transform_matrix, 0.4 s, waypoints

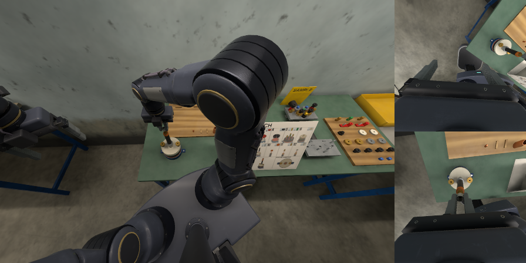R 378 -73 268, 0 0 -100, -50 -87 0, 16. L 384 226 409, 0 0 -100, 0 -100 0, 110. Base. Head -32 59. Camera 29 -35 764, 44 -27 -86, -52 -85 0
right matrix: 0.868 -0.496 -0.001 0.378 -0.496 -0.868 0.001 -0.073 -0.002 0.000 -1.000 0.268; gripper: 0.016
left matrix: 1.000 0.000 -0.002 0.384 0.000 -1.000 -0.001 0.226 -0.002 0.001 -1.000 0.409; gripper: 0.110
base: 0.000 0.000 0.000
head: -0.552 1.028

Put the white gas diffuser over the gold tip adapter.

right matrix: 0.873 -0.488 -0.001 0.375 -0.488 -0.873 -0.001 -0.071 -0.001 0.001 -1.000 0.266; gripper: 0.011
left matrix: 1.000 0.000 -0.001 0.384 0.000 -1.000 0.000 0.226 -0.001 0.000 -1.000 0.409
head: -0.550 1.028
